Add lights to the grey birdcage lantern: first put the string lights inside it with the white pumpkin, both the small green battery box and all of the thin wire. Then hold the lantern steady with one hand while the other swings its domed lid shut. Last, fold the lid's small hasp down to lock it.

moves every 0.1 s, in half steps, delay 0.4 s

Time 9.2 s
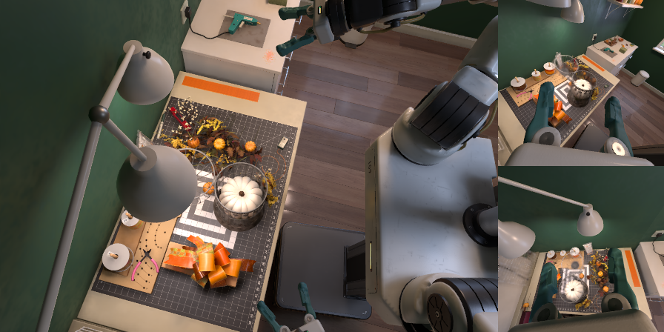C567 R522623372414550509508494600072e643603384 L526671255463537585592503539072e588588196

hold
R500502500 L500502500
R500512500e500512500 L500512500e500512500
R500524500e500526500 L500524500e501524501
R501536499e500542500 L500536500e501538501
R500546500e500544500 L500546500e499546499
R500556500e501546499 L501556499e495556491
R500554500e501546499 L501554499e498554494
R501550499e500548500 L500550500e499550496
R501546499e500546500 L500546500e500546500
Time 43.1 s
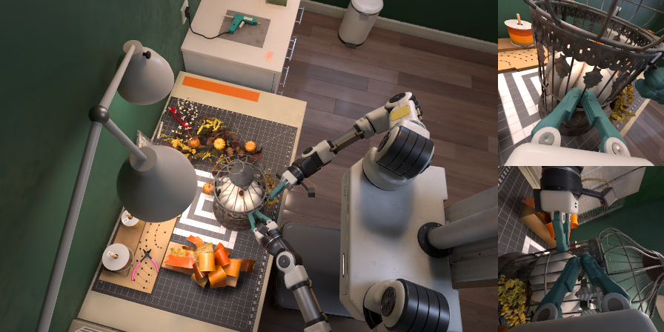C567 R532755328426505432496400497000e633711387 L519766319449531580584500554002e574729208

R552480550500498500537e525436516 L517494471500500500497
R543482545e507436523 L524490460
R528484531e499450520 L528484456501500501521
R515490516e498474510 L530472452
Re500492503 L530466449500500500536
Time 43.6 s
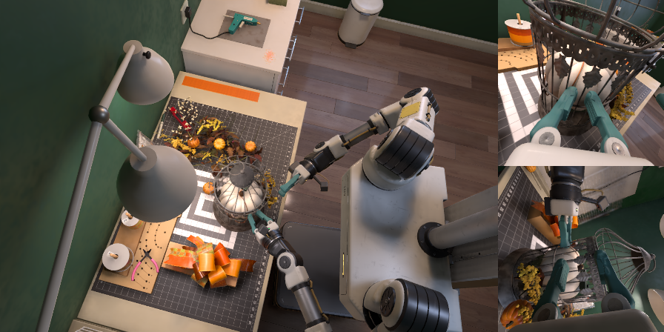C567 R545752336426506433496400496050e642700388 L520766317449531580584500554012e576728206

L525468456
L519474467
L511486482
hold
hold
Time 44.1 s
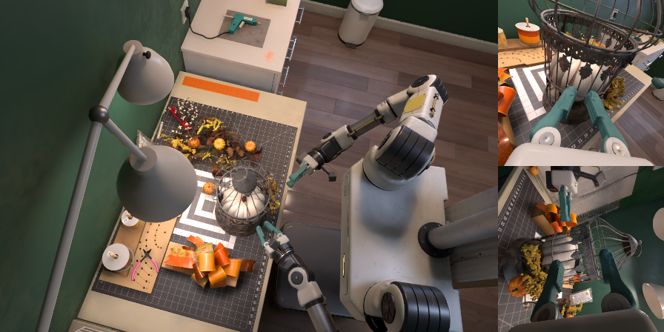C567 R549750340427505432496400496051e642694390 L527760306448531580584501554036e584721196

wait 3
R500500497 L499500499
hold
R499500499
hold
hold
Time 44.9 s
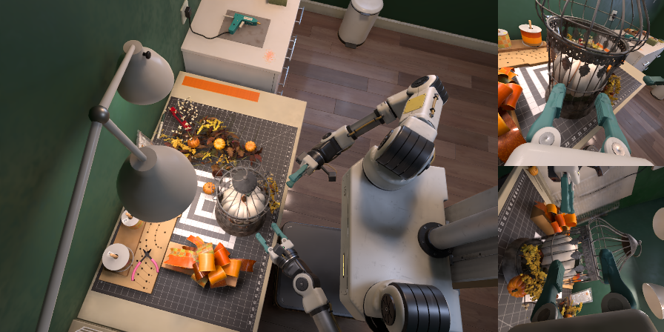C567 R548751340427505432496400496051e642694390 L529758303449531580584500554043e586719194

hold
hold
hold
hold
hold
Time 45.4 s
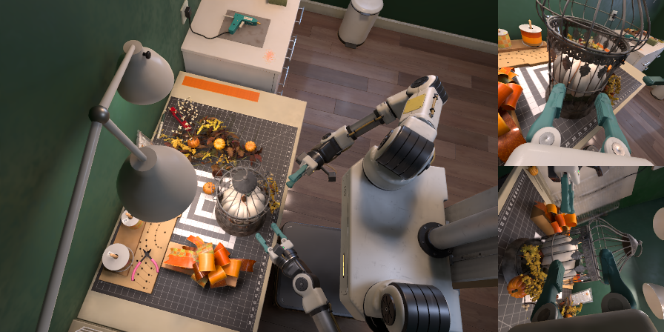C567 R548751340427505432496400496051e641694390 L529758303449531580584500554043e586719194

hold
hold
hold
hold
hold
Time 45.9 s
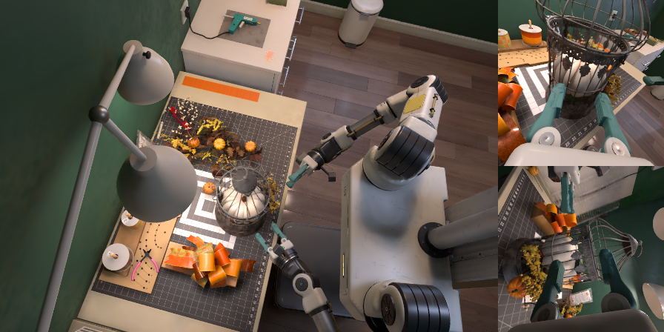C567 R548751340427505432496400496051e641694390 L529758303449531580584500554043e586719194

done
